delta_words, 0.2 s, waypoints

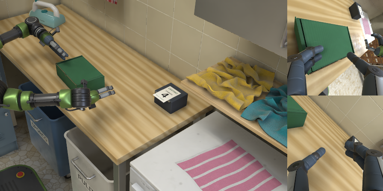R -133 985 1308, 59 30 75, 70 -66 -28, 46, tips 0 -32 145, 12 31 146, -12 31 146. L -374 964 1593, 72 62 -31, 17 -58 -79, 57, tips 0 37 145, 12 -35 146, -12 -39 147. Base. Camera 1102, 2 60 80, 100 -3 0

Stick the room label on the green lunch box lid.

R right 39 down 6 near 10 tipnear 5 cw 1 tipright 10 close 1t500500500i500499500m500499500 L right 5 up 4 away 16 tipaway 8 cw 3 tipright 1 open 1t500502500i500498500m500501499 B500500500
